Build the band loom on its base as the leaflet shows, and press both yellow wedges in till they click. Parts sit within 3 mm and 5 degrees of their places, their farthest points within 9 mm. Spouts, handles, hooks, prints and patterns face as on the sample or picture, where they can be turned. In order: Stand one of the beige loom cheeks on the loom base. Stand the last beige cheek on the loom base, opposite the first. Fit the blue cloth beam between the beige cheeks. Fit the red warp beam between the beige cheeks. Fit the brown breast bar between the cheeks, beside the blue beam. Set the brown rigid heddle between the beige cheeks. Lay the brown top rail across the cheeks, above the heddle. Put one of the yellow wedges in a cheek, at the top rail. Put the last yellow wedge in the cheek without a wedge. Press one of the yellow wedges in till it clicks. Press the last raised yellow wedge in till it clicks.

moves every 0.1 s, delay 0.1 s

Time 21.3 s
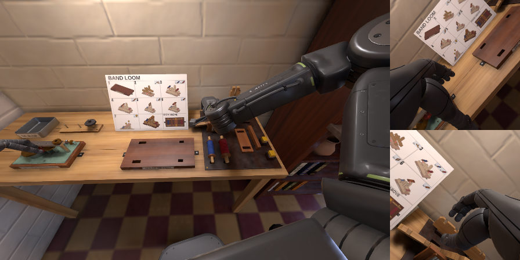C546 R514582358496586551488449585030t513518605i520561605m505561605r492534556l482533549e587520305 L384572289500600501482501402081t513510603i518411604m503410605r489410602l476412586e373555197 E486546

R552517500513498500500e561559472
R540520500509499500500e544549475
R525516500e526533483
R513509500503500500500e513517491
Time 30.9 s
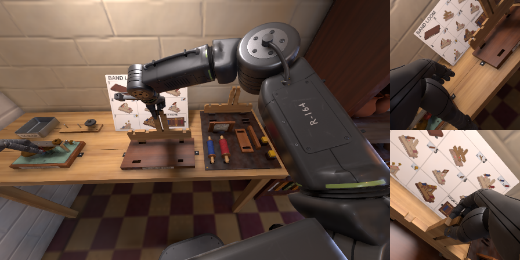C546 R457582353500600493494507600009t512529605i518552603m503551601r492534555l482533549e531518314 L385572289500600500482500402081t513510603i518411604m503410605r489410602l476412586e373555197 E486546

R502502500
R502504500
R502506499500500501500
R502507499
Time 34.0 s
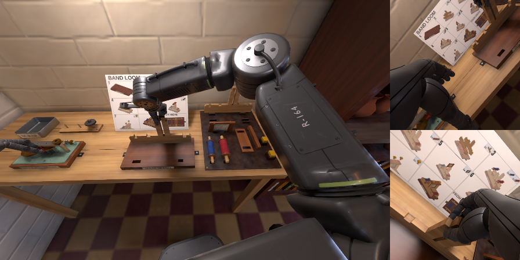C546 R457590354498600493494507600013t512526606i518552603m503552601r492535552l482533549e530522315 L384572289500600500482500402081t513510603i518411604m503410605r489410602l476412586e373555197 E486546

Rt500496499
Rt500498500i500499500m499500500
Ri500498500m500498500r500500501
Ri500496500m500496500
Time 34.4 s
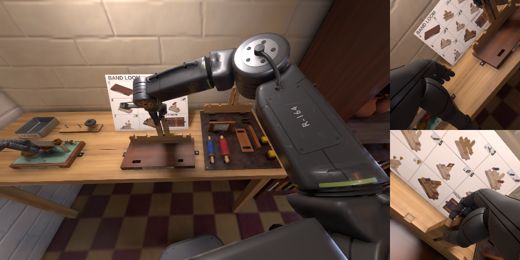C546 R457590354498600493494507600018t512522605i518554603m502553601r492534552l482533549e530522315 L384572289500600500482500402081t513510603i518411604m503410605r489410602l476412586e373555197 E486546

hold
R502499499
hold
hold
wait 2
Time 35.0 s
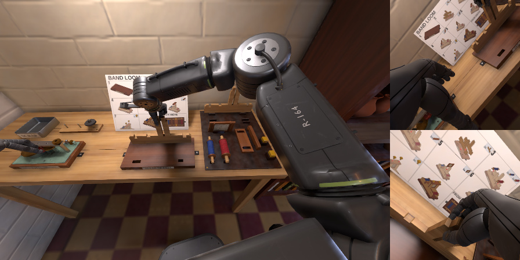C546 R457590354498600493494507600015t512523606i518551603m503550601r492534552l482533549e530522315 L385572289500600500482500402081t513510603i518411604m503410605r489410602l476412586e373555197 E486546

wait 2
R501487499t500497499i500502500m501502500
R502474500t501494499i501507501m501507502r500500502
R508466503i501508501m502508503e508484495
R516466508t501497500i501506502m501507504
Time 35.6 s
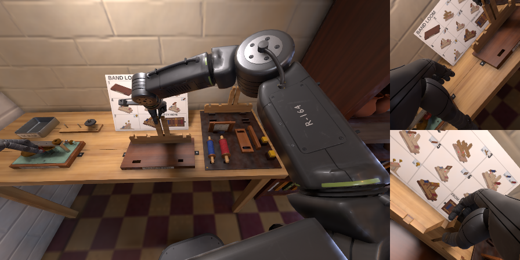C546 R458583354498600493494507600027t513517605i519558604m504557603r492534554l482533549e532519315 L385572289500600500482500402081t513510603i518411604m503410605r489410602l476412586e373555197 E486546

R529471517i501504501m501504502r500500501
R541476526501500500500
R552480533m501501500r500500501
R559483537502500500500e544497502
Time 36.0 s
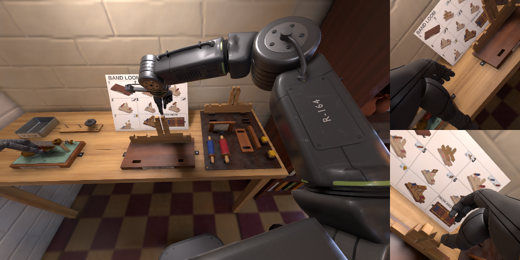C546 R470576362498600494494506600030t513517605i520560605m505560605r492534555l482533549e541516315 L385572289500600500482501402081t513510603i518411604m503410605r489410602l476412586e373555197 E486546

R563485539e544499501
R565487540m500501500e543501500
R565490541502501499500e541505499
R566491542e538508499
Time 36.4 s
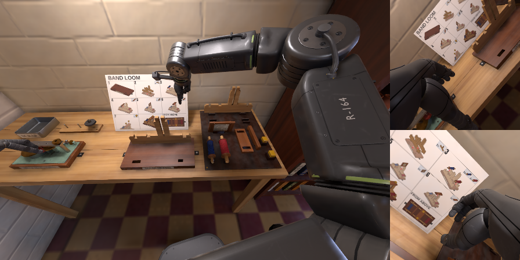C546 R487573373498600495494505600030t513517605i520560605m505561605r492534555l482533549e555516315 L384572289500600501482501402081t513510603i518411604m503410605r489410602l476412586e373555197 E486546

R566493542502501499500e534510499
R566494541e532512499
R566495541502501499500e528513499
R566496541e524514499
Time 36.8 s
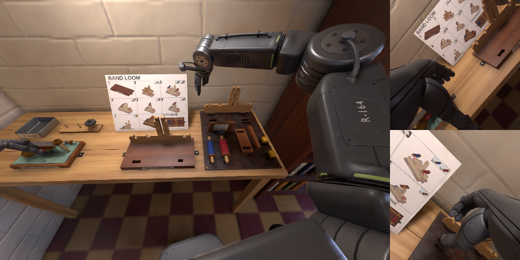C546 R506571387499600496495504600031t513517605i520560605m505561605r492534555l482533549e566519314 L384572289500600501482501402081t513510603i518411604m503410605r489410602l476412586e373555197 E486546

R566498542502501500500e519515500
R566499542502501500500
R566502542
R566503541503501499500
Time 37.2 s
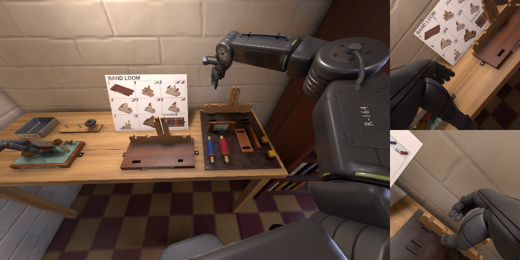C546 R526570400499600498496502600031t513517605i520560605m505561605r492534555l482533549e571524315 L384572289500600500482501402081t513510603i518411604m503410605r489410602l476412586e373555197 E486546

R564506539
R559509536
R550513531
R539515524
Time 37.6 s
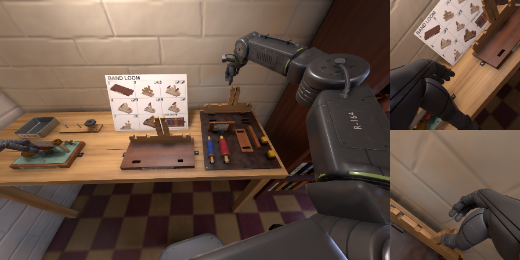C546 R545573412499600499496501600031t513517605i520560605m505561605r492534555l482533549e570532317 L384572289500600501482501402081t513510603i518411604m503410605r489410602l476412586e372555197 E486546

R524512515
hold
hold
hold
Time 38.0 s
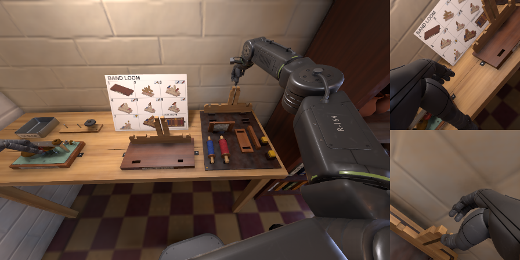C546 R551576416500600500496500600031t513517605i520560605m505561605r492534555l482533549e566536319 L384572289500600500482500402081t513510603i518411604m503410605r489410602l476412586e373555197 E486546

R501500498
hold
hold
R501509498
R500518498501501500500
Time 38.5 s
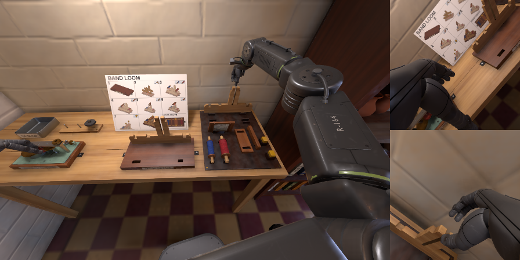C546 R551576416500600500497500600031t513517605i520560605m505561605r492534555l482533549e566536319 L384572289500600500482500402081t513510603i518411604m503410605r489410602l476412586e373555197 E486546

R500528498
R501533498e504511501
R501531499
R501526499
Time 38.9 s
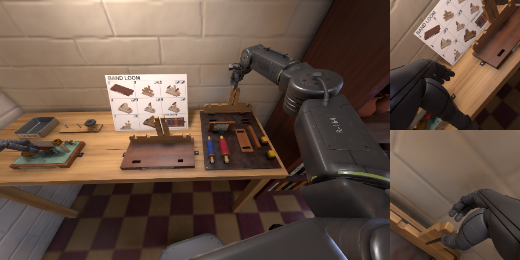C546 R551585416500600501497499600031t513517605i520560605m505561605r492534555l482533549e568539319 L384572289500600500482500402081t513510603i518411604m503410605r489410602l476412586e372555197 E486546

R500517499
hold
hold
hold
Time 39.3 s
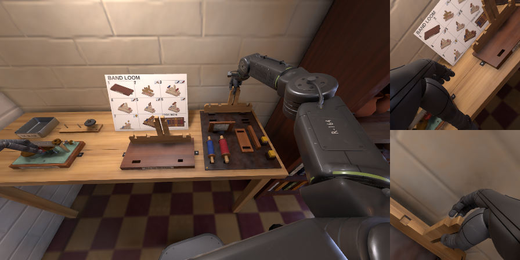C546 R551589416500600501497499600031t513517605i520560605m505561605r492534555l482533549e568541319 L384572289500600500482500402081t513510603i518411604m503410605r489410602l476412586e373555197 E486546

R501500498
hold
Rt500507501i498497501m498497501
Rt500508500i499494499m498494498
Rt500509500i499494499m498494498
Rt501511499i500494499m500494498
